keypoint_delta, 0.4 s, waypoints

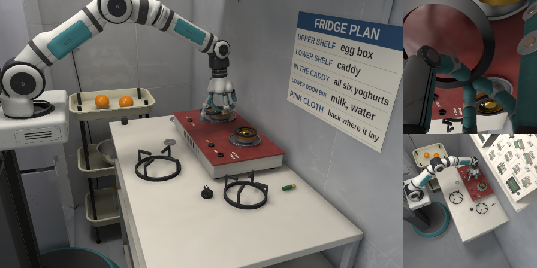R 92 487 1242, 10 99 -9, 78 -13 -61, 8, tips 0 -12 132, 97 -31 142, 6 10 132, -8 10 132, -89 -29 145. Base. Camera 626, 1 42 91, 100 -2 0

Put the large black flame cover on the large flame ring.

R526506587511498491498500501t500512490i503499498m493489490r507491490l500500500 B500500500
